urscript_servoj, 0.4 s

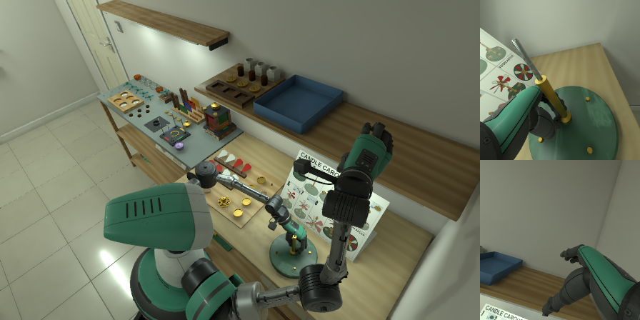R joints 128 39 -19 73 62 -96 25, 467 -304 675, 63 44 -64, 73 -5 68, 96, tips 15 -12 123, 21 106 124, 4 106 125, -13 107 122, -28 104 102. L joints 96 14 -92 90 91 -46 20, 448 -177 38, -27 -16 -95, -50 87 0, 0, tips 4 -44 118, 25 -61 125, 7 -57 123, -10 -43 56, -22 -42 51. Torso joints 192. Base. Camera -23 -514 1133, 43 58 -70, 75 -66 -9
servoj([2.2278, 0.6836, -0.3347, 1.2788, 1.0895, -1.6784, 0.4294]) # right
rq_move(0) # right
set_thumb([0.015, -0.012, 0.123]) # right
set_index([0.021, 0.106, 0.124]) # right
set_middle([0.004, 0.106, 0.125]) # right
set_ring([-0.013, 0.107, 0.122]) # right
set_little([-0.028, 0.104, 0.102]) # right
servoj([1.6789, 0.2447, -1.6114, 1.5721, 1.5943, -0.8010, 0.3426]) # left
rq_move(255) # left
set_thumb([0.004, -0.044, 0.118]) # left
set_index([0.025, -0.061, 0.125]) # left
set_middle([0.007, -0.057, 0.123]) # left
set_ring([-0.010, -0.043, 0.056]) # left
set_little([-0.022, -0.042, 0.051]) # left
set_torso([0.192])
set_base([0.000, 0.000, 0.0000])

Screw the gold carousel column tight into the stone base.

servoj([2.2267, 0.6845, -0.3339, 1.2783, 1.0900, -1.6778, 0.4284]) # right
servoj([1.6774, 0.2444, -1.6097, 1.5728, 1.6007, -0.8052, 0.3366]) # left
rq_move(197) # left
set_thumb([0.015, -0.026, 0.124]) # left
set_index([0.025, -0.065, 0.126]) # left
set_middle([0.006, -0.062, 0.124]) # left
set_base([0.000, 0.000, -0.0001])
